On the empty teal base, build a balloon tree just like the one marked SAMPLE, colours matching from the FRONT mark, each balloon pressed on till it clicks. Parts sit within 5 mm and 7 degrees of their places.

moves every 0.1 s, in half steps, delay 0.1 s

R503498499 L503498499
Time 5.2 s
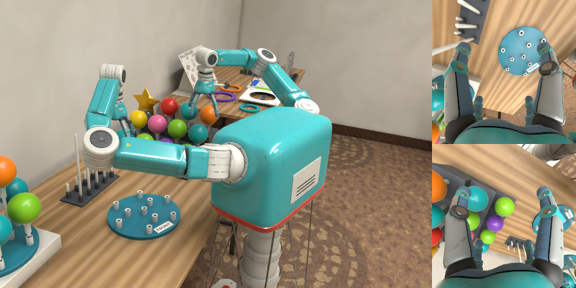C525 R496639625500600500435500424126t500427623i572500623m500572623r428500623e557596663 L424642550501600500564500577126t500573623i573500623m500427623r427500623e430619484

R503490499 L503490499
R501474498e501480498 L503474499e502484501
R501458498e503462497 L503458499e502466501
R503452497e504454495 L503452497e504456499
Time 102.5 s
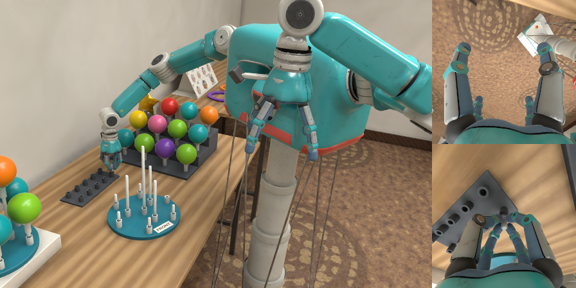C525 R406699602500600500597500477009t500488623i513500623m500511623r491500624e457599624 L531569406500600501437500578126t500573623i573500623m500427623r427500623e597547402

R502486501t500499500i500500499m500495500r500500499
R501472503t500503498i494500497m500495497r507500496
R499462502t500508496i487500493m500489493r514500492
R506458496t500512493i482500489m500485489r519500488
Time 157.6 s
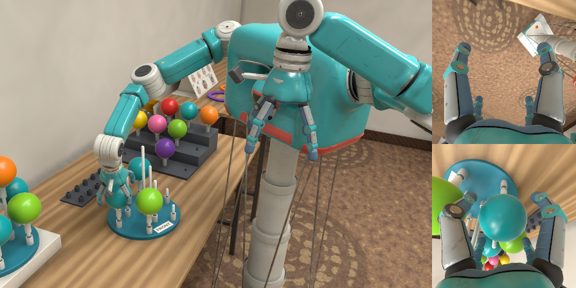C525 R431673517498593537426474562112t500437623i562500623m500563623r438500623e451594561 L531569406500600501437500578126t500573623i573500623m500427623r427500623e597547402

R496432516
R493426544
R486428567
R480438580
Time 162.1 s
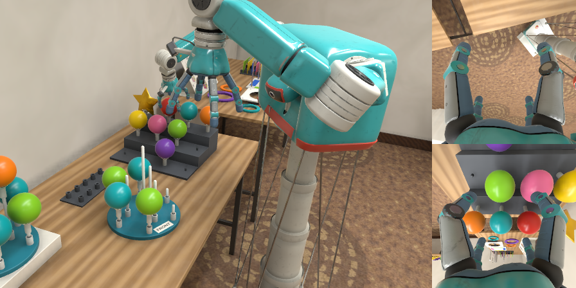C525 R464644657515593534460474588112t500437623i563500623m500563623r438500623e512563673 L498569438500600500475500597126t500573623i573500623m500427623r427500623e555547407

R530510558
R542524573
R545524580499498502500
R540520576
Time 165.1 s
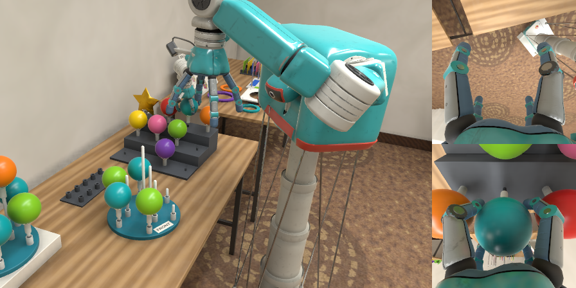C525 R480657685514593535460473588081t500451623i549500623m500545623r454500623e524561681 L498569438500600500475500597126t500573623i573500623m500427623r427500623e555547407

R511440428500520500500
R513454417500528500500
R512468419500532500500
R511478421501534498500
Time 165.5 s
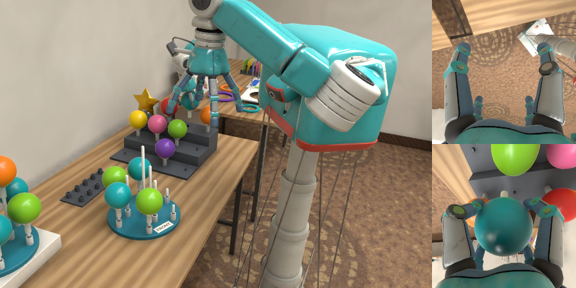C525 R482646670520593532475473593081t500451623i549500623m500545623r454500623e525556681 L498569438500600500475500597126t500573623i573500623m500427623r427500623e555547407

R509484422501536498500
R508488424500536500500
R508490424500536500500e472512483 Le500500500
R506490425500536500500
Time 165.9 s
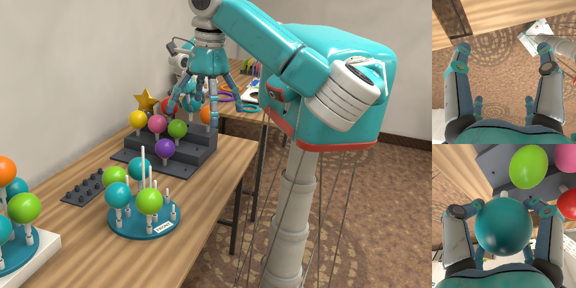C525 R484644653528593526501473596081t500451623i549500623m500545623r454500623e520559678 L498569438500600500475500597126t500573623i573500623m500427623r427500623e555547407

R504494425498536499500
R504496425498536499500
R504496425500534500500
R502498424500534500500
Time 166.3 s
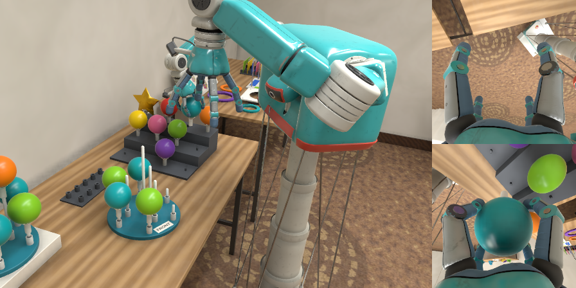C525 R484643634534593516530473592081t500451623i549500623m500545623r454500623e512564673 L498569438500600500475500597126t500573623i573500623m500427623r427500623e555547407

R498500423500536500500
R497502425500536500500
R497502425500536500500
R496504424500536500500
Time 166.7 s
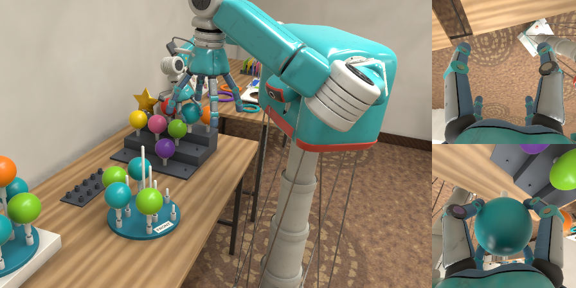C525 R484643618537593507551473582081t500451623i549500623m500545623r454500623e507568669 L498569438500600500475500597126t500573623i573500623m500427623r427500623e555547407

R493504425500534500500
R493506425500534500500
R493508425500536500500
R490510426500536500500
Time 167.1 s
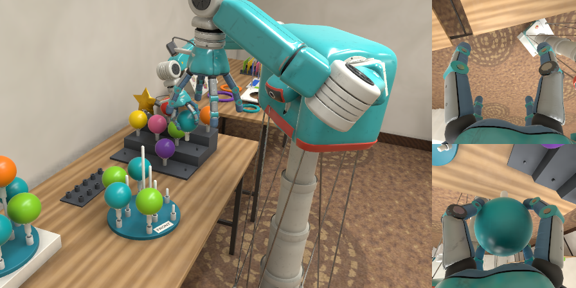C525 R482645601538593498570473566081t500451623i549500623m500545623r454500623e501574661 L498569438500600500475500597126t500573623i573500623m500427623r427500623e555547407

R490510426499536502500
R490512426499536502500
R492514427500534500500
R492514427500534500500
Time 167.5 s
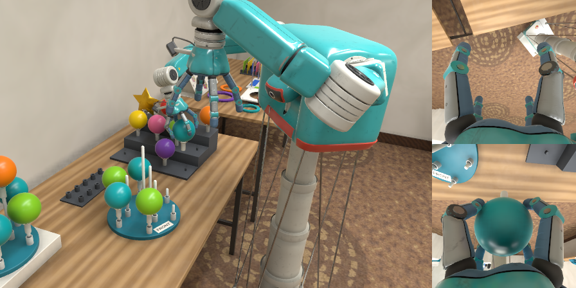C525 R480648585535593488586473544081t500451623i549500623m500545623r454500623e496580653 L498569438500600500475500597126t500573623i573500623m500427623r427500623e555547407

R492514427498536499500
R492516427500536500500
R494518428499536502500
R496518428499536502500
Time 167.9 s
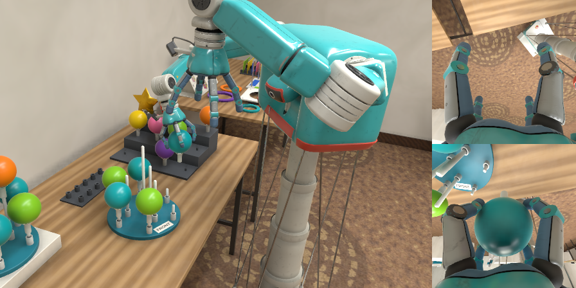C525 R477652568531593479594473520081t500451623i549500623m500545623r454500623e493586644 L498569438500600500475500597126t500573623i573500623m500427623r427500623e555547407

R497518427500534500500
R495522420500534500500
R495526413500534500500
R498532410500526500500
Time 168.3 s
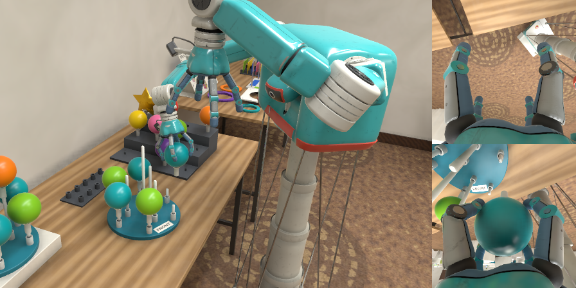C525 R476658551524593471596473494081t500451623i549500623m500545623r454500623e491591633 L498569438500600500475500597126t500573623i573500623m500427623r427500623e555547407

R499536415499518502500
R501536439
R501530467
R500518487
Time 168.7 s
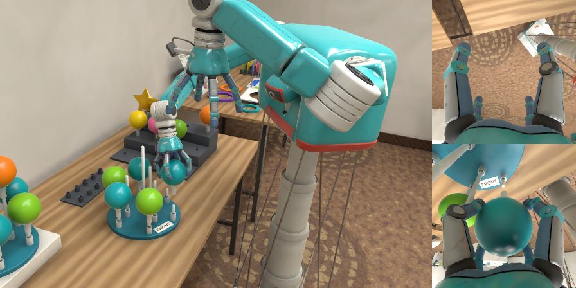C525 R475666535521593468595473483081t500451623i549500623m500545623r454500623e490598618 L498569438500600500475500597126t500573623i573500623m500427623r427500623e555547407

R501504498i478499498m501479497r522499497
Ri478499498m501479497r522499497
Ri478499498m501479497r522499497
R502500501i478499497m501479497r522499497
R506518500501502503500i478499497m501479497r522499497
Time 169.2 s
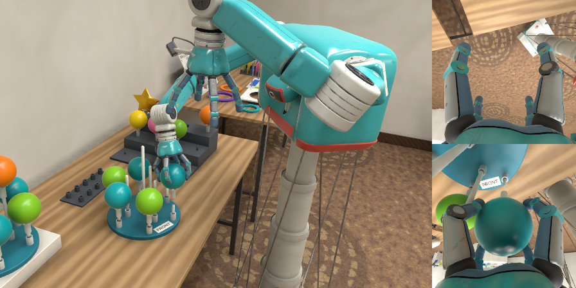C525 R475668534520593468595474484081t500451623i548500623m500545623r454500623e491599615 L498569438500600500475500597126t500573623i573500623m500427623r427500623e555547407

R509534499502500505500i478499497m501479497r522499497
R509532499503500503500i478499497m501479497r522499497
R504524501i478499497m501479496r522499496
R502520501i478499497m501479496r522499496
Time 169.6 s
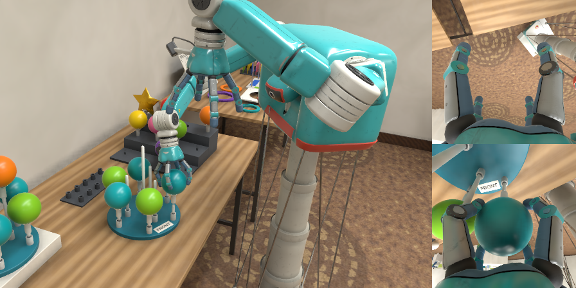C525 R476674534518594470596476483081t500451623i548500623m500545623r454500623e492601614 L498569438500600500475500597126t500573623i573500623m500427623r427500623e555547407

R502518501i478499497m501479496r522499496
R502516501i478499497m501479497r522499497
R502514501i478499497m501479497r522499497
R502512501i478499497m501479497r522499497
